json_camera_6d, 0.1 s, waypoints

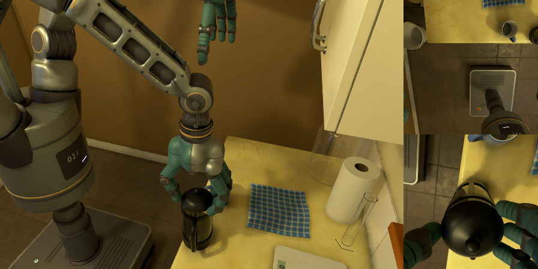R -16 189 840, -1 81 58, 99 9 -11, 92, tips 0 -58 232, 37 49 234, 0 62 234, -37 48 234. L 40 -306 944, -1 81 59, -31 56 -77, 202, tips 0 120 232, 37 -117 234, 0 -117 234, -37 -117 234. Camera 855, 1 -81 -59
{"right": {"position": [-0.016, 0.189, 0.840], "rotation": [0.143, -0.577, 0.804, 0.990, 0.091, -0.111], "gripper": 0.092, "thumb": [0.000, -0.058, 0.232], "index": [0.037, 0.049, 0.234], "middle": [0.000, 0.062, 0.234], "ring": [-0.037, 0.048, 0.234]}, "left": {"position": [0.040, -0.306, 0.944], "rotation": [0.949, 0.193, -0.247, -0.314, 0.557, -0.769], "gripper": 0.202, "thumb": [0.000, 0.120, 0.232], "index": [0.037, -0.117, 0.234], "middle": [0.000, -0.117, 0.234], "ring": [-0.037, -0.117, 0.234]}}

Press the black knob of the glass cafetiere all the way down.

{"right": {"position": [-0.017, 0.189, 0.839], "rotation": [0.128, -0.580, 0.805, 0.992, 0.081, -0.099], "gripper": 0.077, "thumb": [0.000, -0.054, 0.231], "index": [0.037, 0.046, 0.234], "middle": [0.000, 0.059, 0.234], "ring": [-0.037, 0.045, 0.234]}, "left": {"position": [0.040, -0.305, 0.944], "rotation": [0.949, 0.192, -0.248, -0.314, 0.557, -0.769], "gripper": 0.202, "thumb": [0.000, 0.120, 0.232], "index": [0.037, -0.117, 0.234], "middle": [0.000, -0.117, 0.234], "ring": [-0.037, -0.117, 0.234]}}
